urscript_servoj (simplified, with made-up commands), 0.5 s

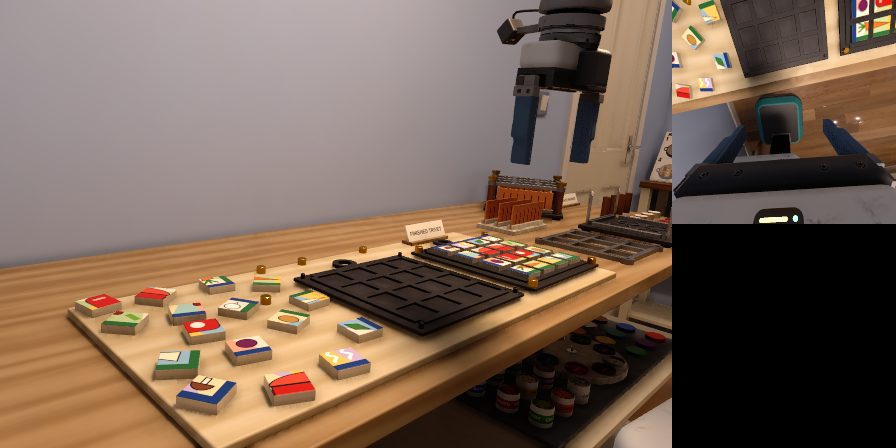R joints 12 -2 129 0 53 -12, 395 -74 253, 0 0 -100, 0 -100 0, 110. Torso joints 537. Base. Camera 33 506 292, 79 -58 -21, -58 -81 6
servoj([0.2168, -0.0295, 2.2446, 0.0001, 0.9257, -0.2168])
rq_move(0)
set_torso([0.537])
set_base([0.000, 0.000, 0.0000])

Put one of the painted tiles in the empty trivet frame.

servoj([0.2175, -0.0329, 2.2472, 0.0003, 0.9261, -0.2176])
set_base([0.047, 0.000, 0.0000])
